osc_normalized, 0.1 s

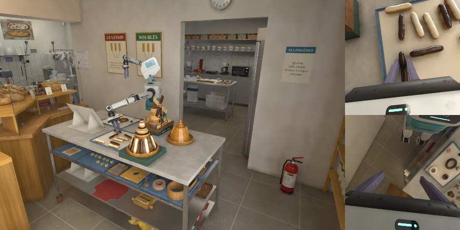R 416 -146 466, 0 0 -100, 0 100 0, 128. L 322 752 34, -41 28 -87, 57 82 0, 25. Base. Camera -268 2754 891, 2 -95 -32, -100 -2 1

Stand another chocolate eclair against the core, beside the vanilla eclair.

[0.000, 0.000, 0.000, 0.000, 0.000, 0.000, -1.00, 0.009, -0.020, 0.076, -0.005, 0.008, -0.021, 0.66, 0.000, 0.000, 0.000]
